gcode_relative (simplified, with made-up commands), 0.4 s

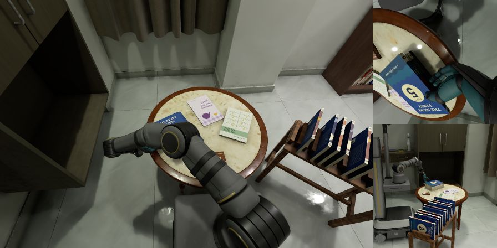R 443 259 543, 60 -80 -7, -4 5 -100, 22, tips 12 22 104, 20 56 105, 5 57 105. Base. Camera 14 156 1235, 60 -3 -80, -5 -100 0

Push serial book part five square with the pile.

G91 G1 X6.1 Y-7.3 Z2.0 A0.5 B-0.1 C1.0 S22.3
